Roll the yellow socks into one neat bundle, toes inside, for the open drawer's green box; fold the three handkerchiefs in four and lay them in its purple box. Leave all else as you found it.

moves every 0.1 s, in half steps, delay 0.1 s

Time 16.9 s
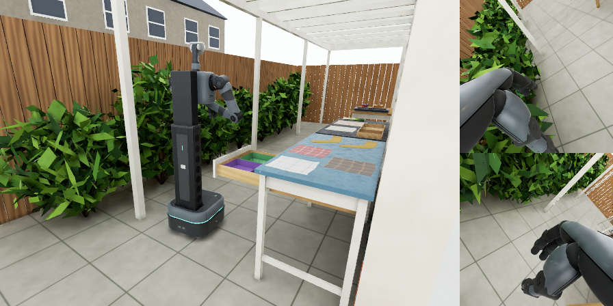C517 R470581824501600500530500595044t517516624i526577625m506577625r485577621e521569741 L413566887500600501447501415096t517513622i529394623m506393625r482393621e402576801

B572494427
B573494428
B574494428
B574494427
B575494427
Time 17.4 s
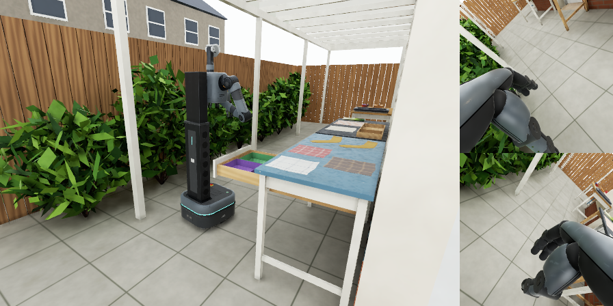C517 R511581840501600500555500584044t517516624i526577625m506577625r485577621e539569747 L473566916501600501427501432096t517513622i529394623m506393625r482393621e444576839

B575495428
B575495427
B574495426
B574494426
B574495428
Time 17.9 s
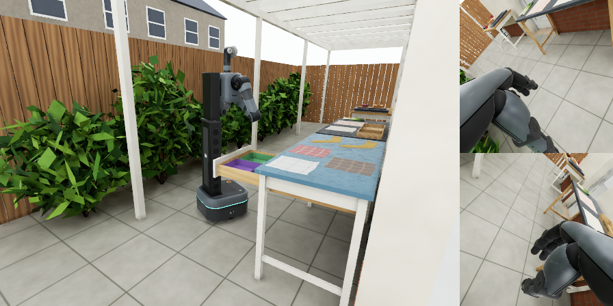C517 R566581845500600499579500562044t517516624i526577625m506577625r485577621e560569748 L554566929501600500408501460096t517513622i529394623m506393625r482393621e496576864

B573495429
B572495429
B571495429
B571495431
B570495432
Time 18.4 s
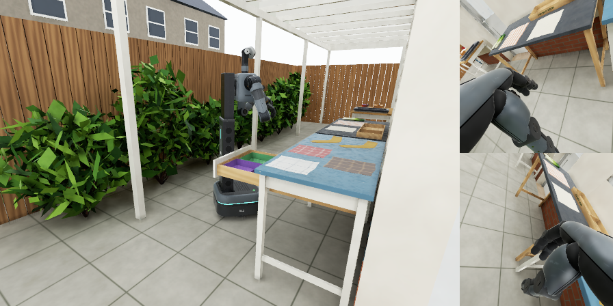C517 R612581834500600499593500537044t517516624i526577625m506577625r485577621e579569743 L625566918501600500401501487096t517513622i529394623m506393625r482393621e551576873

B568496433
B566496436
B565496436
B563496437
B561497440
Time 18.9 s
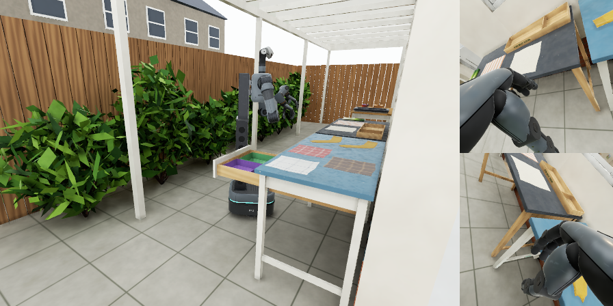C517 R651581813500600499599500511044t517516624i526577625m506577625r485577621e594569734 L685566891501600500401501514096t517513622i529394623m506393625r482393621e601576867

B560497443
B558497443
B555497444
B553497448
B551498451
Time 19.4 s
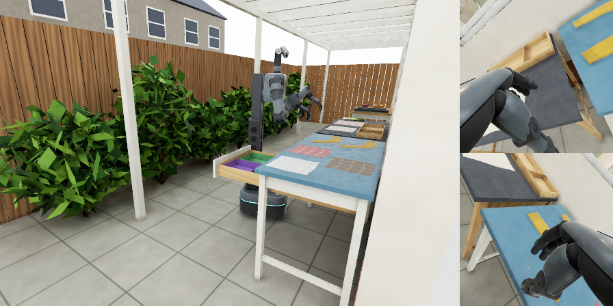C517 R678581787500600499599500488044t517516624i526577625m506577625r485577621e606569723 L729566855501600500407501536096t517513622i529394623m506393625r482393621e642576851

B548498454
B545498455
B543498457
B540498461
B537499465
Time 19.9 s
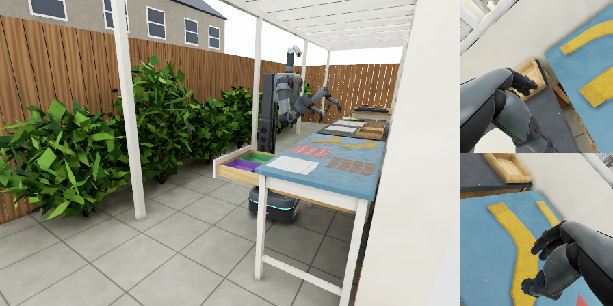C517 R695581763500600500596500470044t517516624i526577625m506577625r485577621e612569712 L758566821501600500415501552096t517513622i529394623m506393625r482393621e671576832

B534499468
R499502502 B531499471
B528499473
B525499477
B521500480
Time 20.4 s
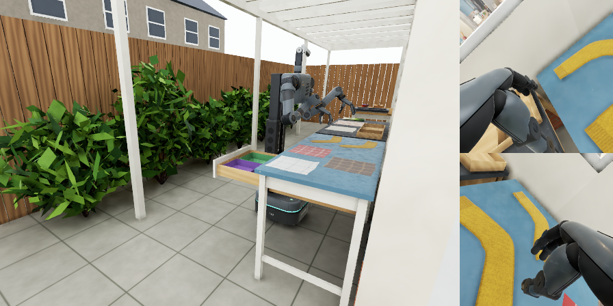C517 R704582746500600500592500460044t517516624i526577625m506577625r485577621e616569705 L772566797501600500421501561096t517513622i529394623m506393625r482393621e689576816

L498502504 B518500483
R498500504500498500500 B515500485
L498500504 B512500487
B509500491
B505500493
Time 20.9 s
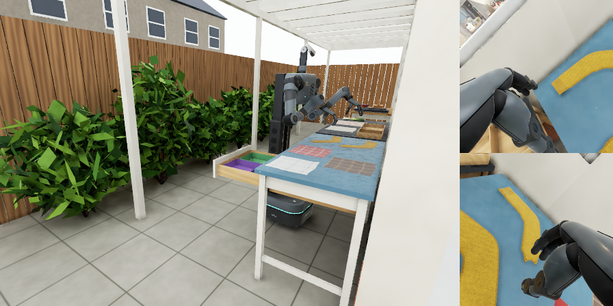C517 R708581737500600500590500456044t517516624i526577625m506577625r485577621e618569701 L779566784501600500425501566096t517513622i529394623m506393625r482393621e696576809

hold
hold
hold
hold
hold
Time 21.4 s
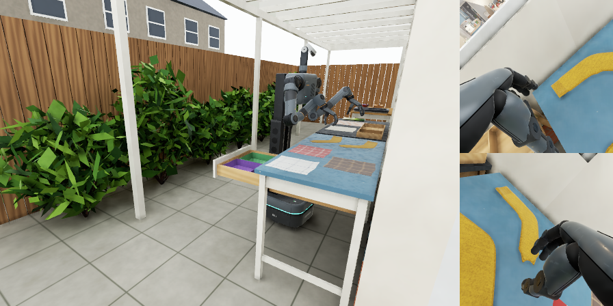C517 R708581737500600500589500455044t517516624i526577625m506577625r485577621e618569701 L779566783501600500425501566096t517513622i529394623m506393625r482393621e696576808

hold
hold
hold
R510510491500496500500 L508514486500514500500t500495501i499505501m500506500r501506500e514500519
R521520481500492500500 L518530468500530500500t500489502i499511501m500511500r501511500e528500540
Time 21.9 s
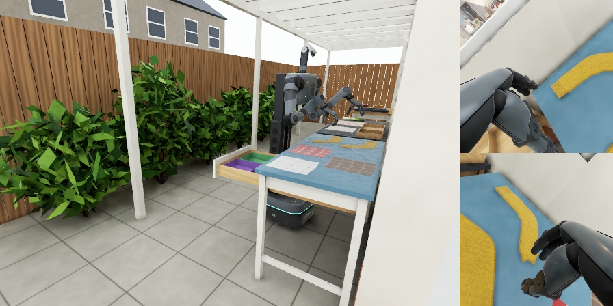C517 R709582736500600500590500456044t517516624i526577625m506577625r485577621e617569700 L780567781501600500428501569096t517512622i529395624m506394625r482394621e697576810

R532530472500490500500 L527544457500536500500i499511501m500512500r501512500e538498553
R538534468500488500500 L533552449499536502500t500488500i499512500m500512500r501512500e545494556
R538536466501488498500 L534554445499534502500t500489500i499512500m500512500r501512500e553488553
R538536466501490498500 L534552445500534500500t500490500i499512500m500512500r501512500e556486546
R538536466500490500500 L533552444498534499500t500488500i499512500m500512500r501512500e554486521
